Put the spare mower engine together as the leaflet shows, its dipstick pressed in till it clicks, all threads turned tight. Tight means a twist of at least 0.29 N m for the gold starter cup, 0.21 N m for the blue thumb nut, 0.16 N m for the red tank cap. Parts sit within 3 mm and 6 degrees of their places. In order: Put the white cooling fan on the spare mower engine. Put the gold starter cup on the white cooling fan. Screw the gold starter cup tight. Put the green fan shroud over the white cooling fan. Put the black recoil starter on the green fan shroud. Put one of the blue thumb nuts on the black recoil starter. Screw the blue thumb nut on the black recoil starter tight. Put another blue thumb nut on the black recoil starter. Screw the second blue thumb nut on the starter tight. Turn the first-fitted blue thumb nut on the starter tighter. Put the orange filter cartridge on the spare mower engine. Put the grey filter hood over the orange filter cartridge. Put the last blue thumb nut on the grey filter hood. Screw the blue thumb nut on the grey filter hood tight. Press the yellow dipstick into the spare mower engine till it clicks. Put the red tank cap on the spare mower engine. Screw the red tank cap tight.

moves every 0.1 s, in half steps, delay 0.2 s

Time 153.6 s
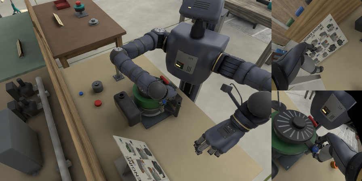C550 R527670380500600500565500576020t515529623i524564625m506564625r490540563l479539556e470629422 L556641310500600500591500542058t515490625i524417626m506417625r490460566l478461560e650622336

R498500500500600500500m499492497r500500497l500500498e451484577
R498500502498600500500
R498500500498598500500r500501498l500501498e470456578
R498500500498596500500
R498500500498592500500
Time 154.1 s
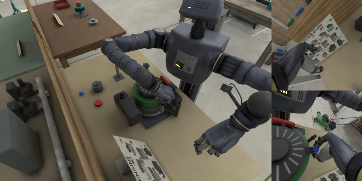C550 R527670380499600500600501492020t515529624i524563625m506564625r490540559l479540553e457626442 L556641310500600500591500542058t515490625i524417626m506417625r490460566l478461560e650622336

R500500500500582500500r499501499l500501499e512422542
R500500500500574500500
R500500500500572500500
R500500502500570500500t502510497i498495498m500495498r500501499l500501499
R498500502500572500500
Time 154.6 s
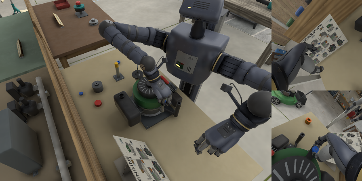C550 R527670380500600500562500421020t515529624i524563625m506564625r490541557l478541552e457607455 L556641310500600500591500542058t515490625i524417626m506417625r490460566l478461560e650622336

R500500502500580500500t502511497i498494498m500494498r500501499e531470470
R500500500500588500500t502512497i499492498m500493498r500501499
R500500500500596500500t502513497i499491498m500492498
R500500500502600500500t502514496m500492497
R500500500500600500500t501514496e587462437
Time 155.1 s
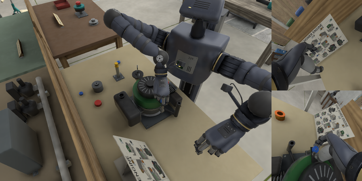C550 R527670380500600500493500400020t516529624i524564625m506564625r490542556l478542551e468593451 L556641310500600500591500542058t515490625i524417626m506417625r490460566l478461560e650622336

R500500500500600500500t501515496i498491497
R500500500500600500500t501513497i499493498m499494498e586480443
R500500500500600500500t501510497i499494498m499495498e566502442
R500500500500598500500t501511497i499495498e523548433
R500502500500598498500e487586427
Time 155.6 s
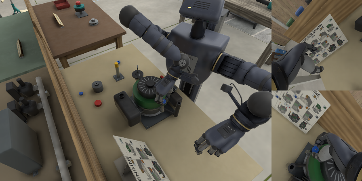C550 R527670380500600500414500448020t515528624i524563625m506564625r490543556l478542551e490584434 L556641310500600500591500542058t515490625i524417626m506417625r490460566l478461560e650622336

R498500500502598498500t501512497i499493498m500493498e491578440
R500500502502596500500t502514496i499492498m500493497e520530465
R502502502502584502500t502516495m500492497e561462495
R502500502500566500500e589426516
R500500502498544500500t501508498i499496499m500496499e572444517
